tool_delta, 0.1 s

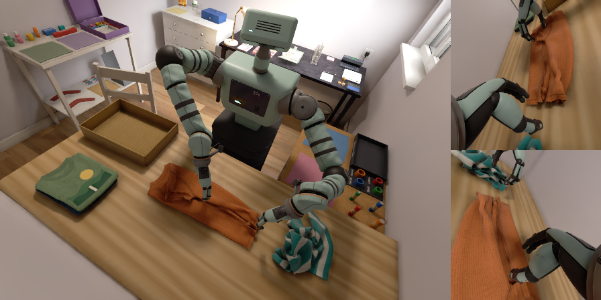R 11 707 407, 0 100 0, 19 0 -98, 44, tips 13 11 104, 18 68 105, 3 68 105. L 239 693 291, 13 99 3, 96 -13 24, 48, tips 13 -9 104, 18 -70 106, 3 -70 105. Base. Camera 794, 9 75 66, 99 -12 0

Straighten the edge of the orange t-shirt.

R501498498500500498501t500500500i500500500m500500500 L511491506502499513494t500497500i500501500m500501500 B500500500
